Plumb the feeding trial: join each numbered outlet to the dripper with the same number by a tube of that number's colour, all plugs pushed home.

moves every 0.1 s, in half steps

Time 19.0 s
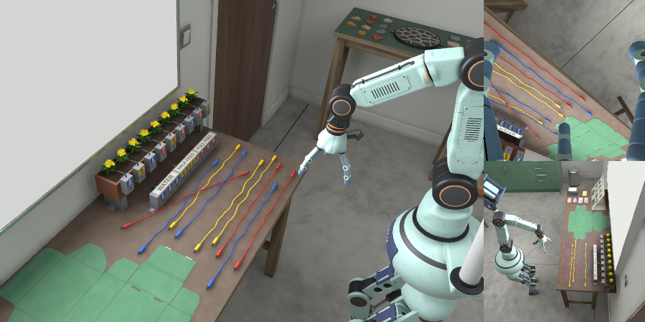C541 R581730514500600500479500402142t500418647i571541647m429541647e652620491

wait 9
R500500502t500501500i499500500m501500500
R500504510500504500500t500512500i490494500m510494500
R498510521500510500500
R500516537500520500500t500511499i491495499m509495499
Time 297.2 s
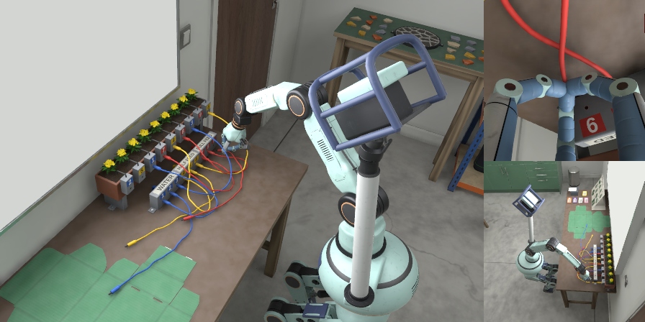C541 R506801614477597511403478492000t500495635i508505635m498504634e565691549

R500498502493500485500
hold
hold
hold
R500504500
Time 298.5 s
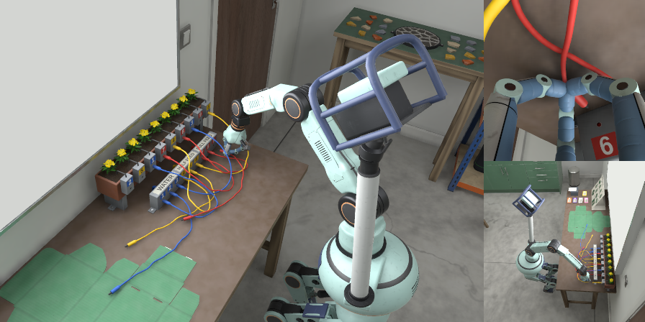C541 R509806615484598508401484494000t500495635i508505635m498504634e563695552

Rt500496496i498499494m497499495
Rt500488498i507504497m487505498
Rt500487499i509505499m486506500
Rt500487501m489505502
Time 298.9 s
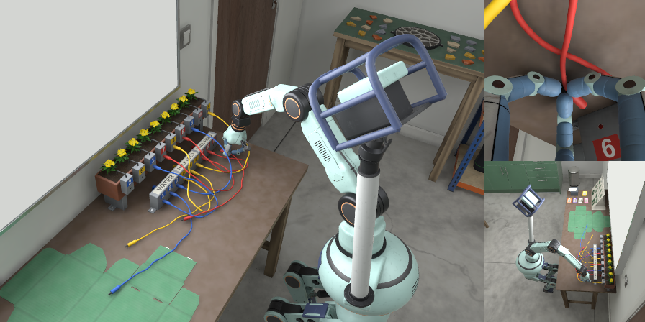C541 R509807615484598508401485494012t500485632i512507632m489507632e563696552

Rt500491500i505503501
hold
Rt500498500
hold
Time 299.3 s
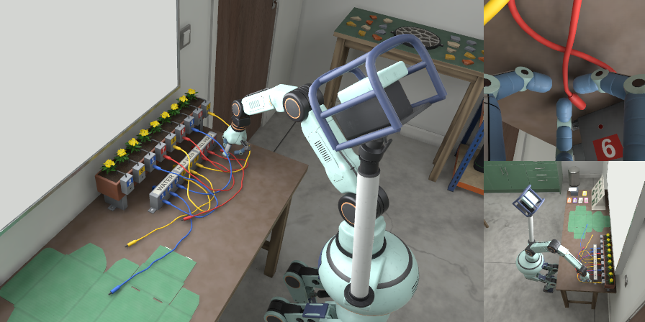C541 R509807615484598508401485494025t500476632i517509632m483509633e563696552

Rt500501501
Rt500502501
Rt500503500
Rt500503500
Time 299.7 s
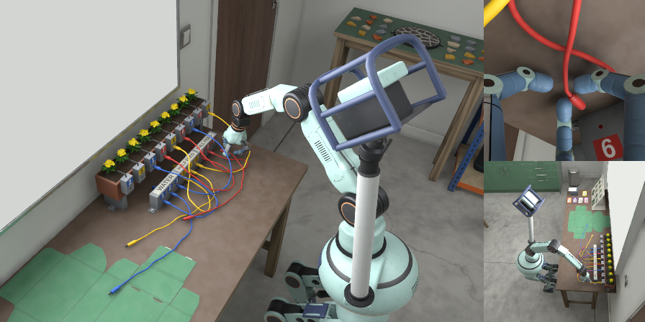C541 R509807615484598508401485494024t500478633i517509632m483509633e563696552

Rt500503500
Rt500502500i500501501
hold
hold
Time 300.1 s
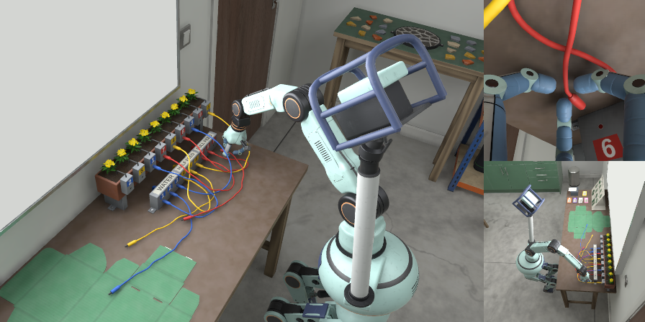C541 R509807615484598508401485494022t500481633i517510633m483509633e563696552

hold
R495502507498492492500
R491504514495484487500t500505500i495497500m505498500
R492502510495488489500
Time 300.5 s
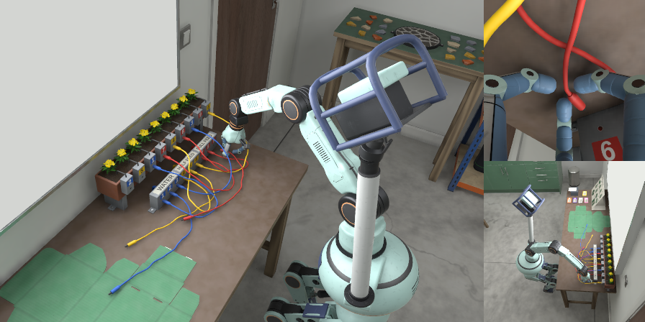C541 R508807616489599505401489488021t500482633i516510633m484509633e561699554

R498500502t500505500m505498500
Rt500504499i495497499m505497499
Rt500504499i495497499m501500499
Rt500504500i497498499
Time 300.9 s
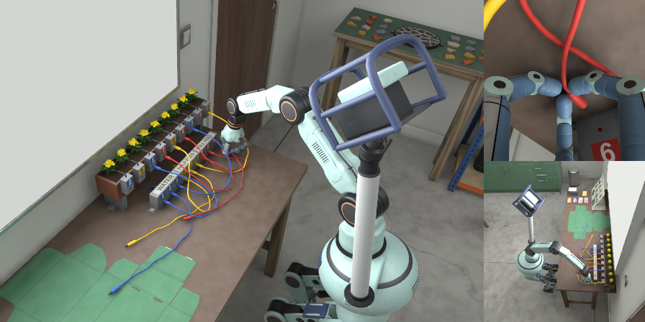C541 R508807616491599504401491486010t500488632i512506634m488507633e560700555

Rt500504500i499500499
Rt500504500i500500499
Rt500505500
Rt500505500
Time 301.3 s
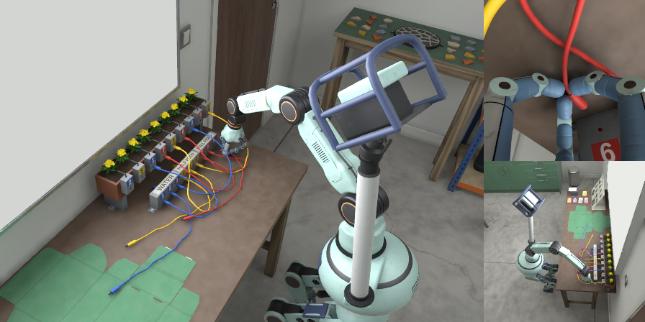C541 R508807616491599504401491486008t500492633i512507634m487508633e560700555

Rt500505500
Rt500506499
Rt500505496i493495495m506496496
Rt500515487i480487482m519489485
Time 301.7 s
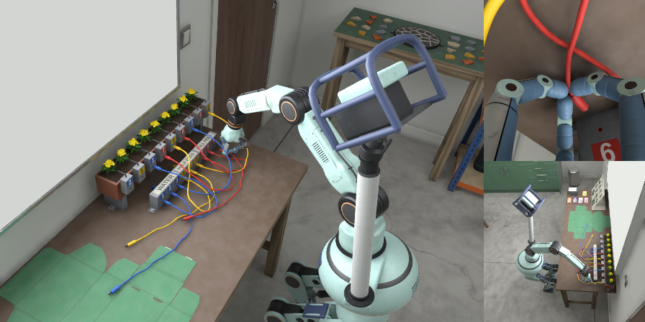C541 R508807616491599504401491486005t500496634i511509634m489507632e560700555

Rt500522477i471481467m527484471
Rt500523477i471480466m525485472
Rt500520481i474481470m523486475
Rt500520481i474481470m524486474
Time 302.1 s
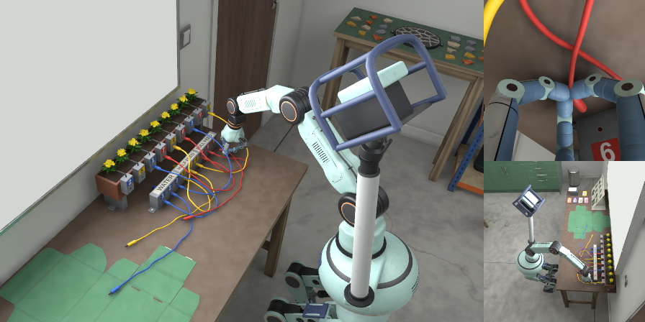C541 R508807616491599504401491486000t500498631i508509632m492505630e560700555

Rt500520480i473481469m525486473
Rt500521480i473481468m525485472
Rt500521479i473480467m525485471
Rt500522478i472480466m526485470
Ri472480465
Rt500522477i471480464m527484468
hold
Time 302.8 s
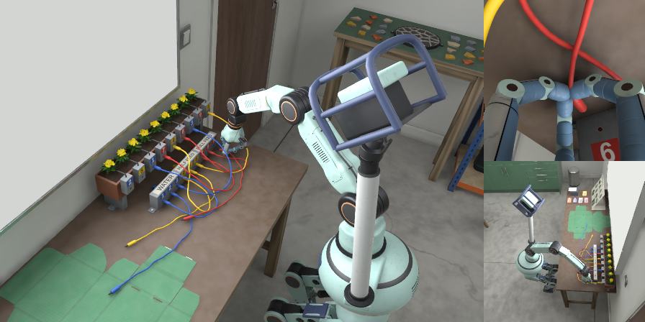C541 R508807616491599504401491486000t500498631i508509632m492505630e561700555

hold
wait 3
R500498500
R500494500
R498486498
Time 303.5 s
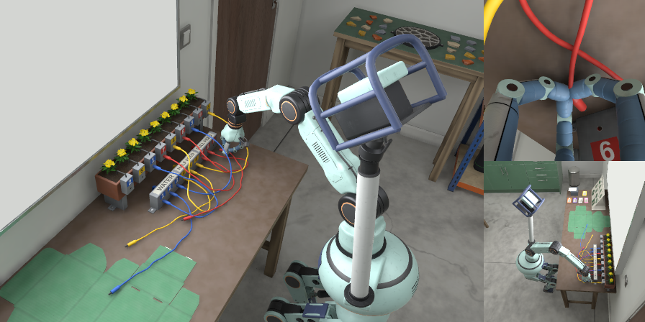C541 R508806616491599504401491486000t500498631i508508632m492505630e561700554

R497478495
R496476493t500521479i473480467m526485471
R497478495t500519483i475482473m523487477
R499488496t500516487i479484479m519489482
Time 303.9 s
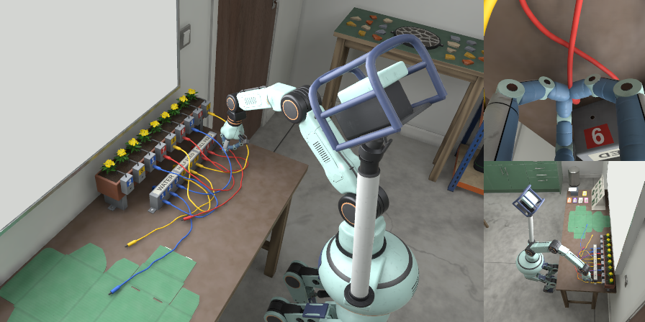C541 R507802615491599504401491486000t500498631i508508632m492504631e561697553

Rt500513490i483486484m515491487
Rt500511491i484487486m514493489
Rt500512491
hold
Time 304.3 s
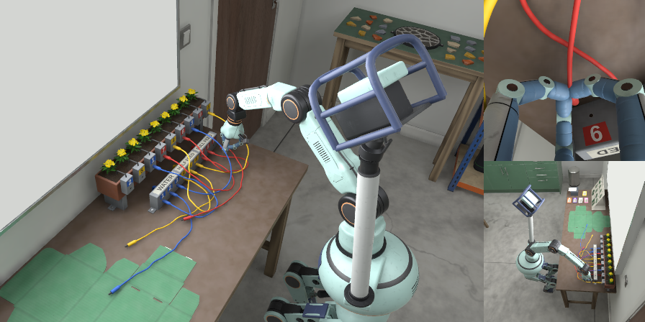C541 R507801615491599504401491486000t500498632i508508633m492504631e561697553

R500500500500500502500
R498500500502498508500
R498502498503496514500
R497504497507494521500
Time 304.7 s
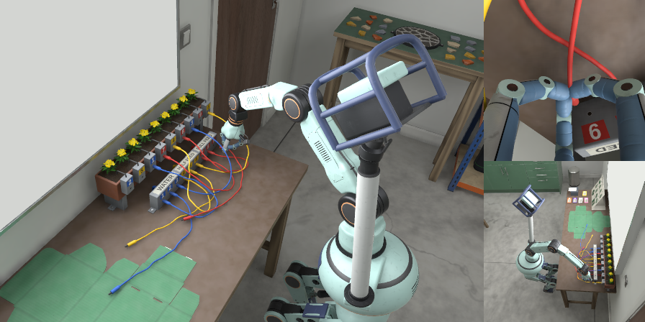C541 R507801615485599505402486485000t500498632i508508633m492504631e563695552

R497506497510494526500
R495504497511494530500m514492488
R495506497509492531500
R494506499509492531500
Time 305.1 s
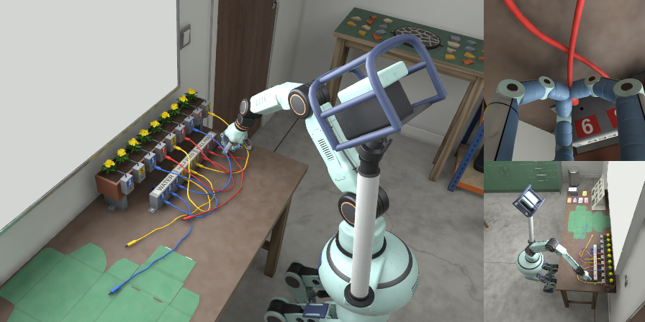C541 R505802614464593511408467478000t500498632i508508633m492504631e567690550

R492506500510494528500
R492504500510494525500
R494502501506496519500
hold
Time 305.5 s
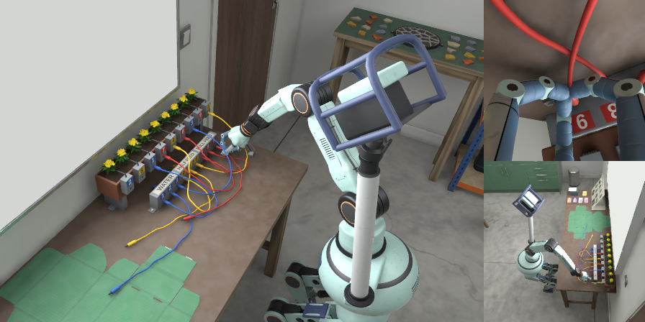C541 R504803615448584515416453472000t500498632i508508633m492504631e569690551

R498500500
hold
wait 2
R498502502
hold
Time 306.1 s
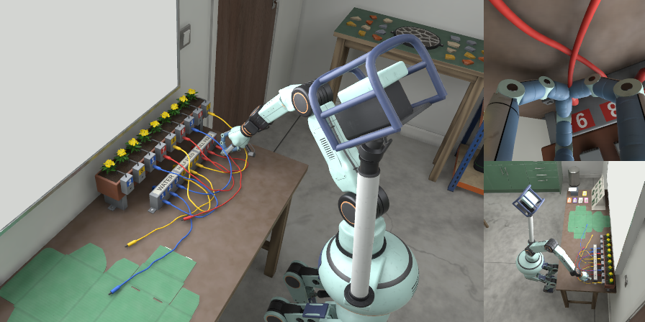C541 R503803615447584515417452472000t500498632i508508633m492504631e569690552

R497502503
R495502505
R493502506
R493502504
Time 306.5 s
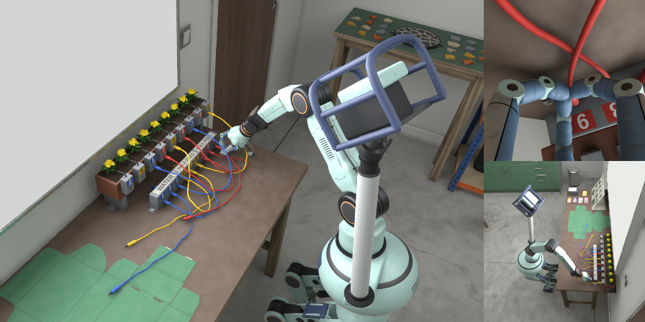C541 R502804616447584515417452472000t500498632i508508633m492504631e568691552

R493500504
R491500506t500515488i481485481m517491485
R489500507t500517485i478484477m520489481
R487498507t500519483i476483473m522488477
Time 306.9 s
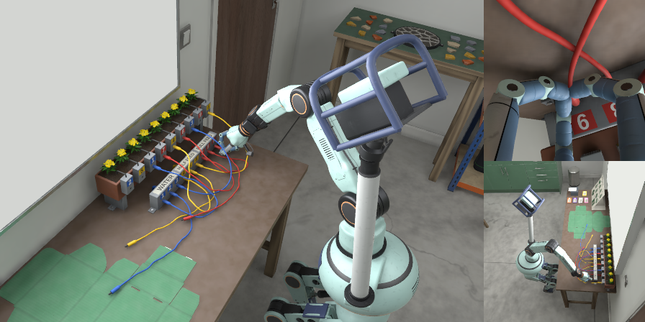C541 R501804616447584515417452472000t500498632i508508633m492504631e568692553

Rt500521480i474481469m525487473
Rt500523477i472480464m527486469
Rt500524476i471480462m528485467
hold
R491498506
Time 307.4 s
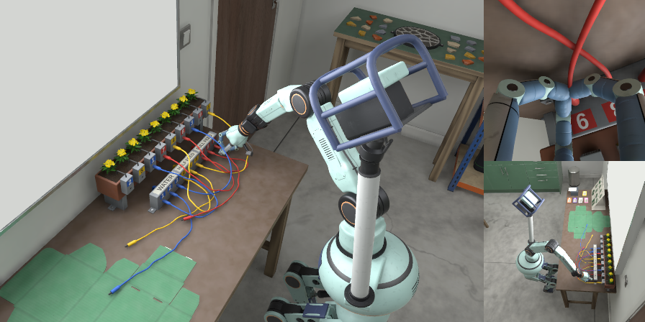C541 R501804616447584515417452472000t500498632i508508633m492503631e567692553

R487496507
R486496509i471480463
R482496510
R480498511
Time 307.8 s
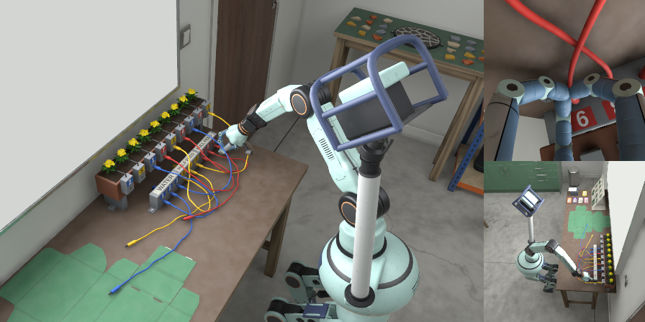C541 R500803617447584515417452472000t500498631i508507632m492503631e567692553

R475500510
R477498509
R479496509
hold
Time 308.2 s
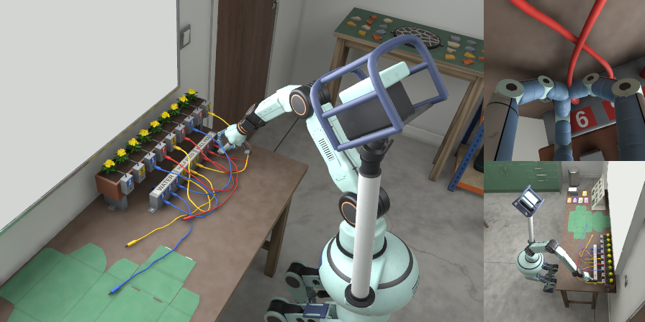C541 R499803617447584515417452472000t500497631i508506632m492502631e567693553

hold
R493498504t500521480i474483468m525488472
R503500497t500507491i486490484m514495487
R505500497t500488499i503500497m497504499
